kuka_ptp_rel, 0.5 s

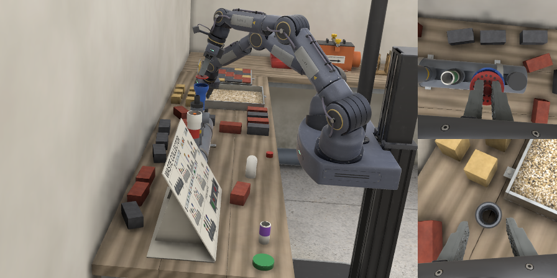R joints 25 61 -27 52 -10 31 34, 587 -645 85, 25 -43 -87, -87 -50 0, 50. L joints -52 64 -17 43 -14 73 45, 558 -185 335, 35 0 -94, 0 -100 0, 10. Torso joints 563. Base. Camera 415 1753 859, 5 -92 -38, -100 -7 5

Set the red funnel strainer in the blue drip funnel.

R: PTP_REL {A1 4.52, A2 8.24, A3 1.50, A4 -9.63, A5 0.96, A6 0.36, A7 -0.80}
L: PTP_REL {A1 0.24, A2 1.46, A3 -0.09, A4 3.60, A5 -0.13, A6 -4.91, A7 1.29}
L: GRIP(0.0)
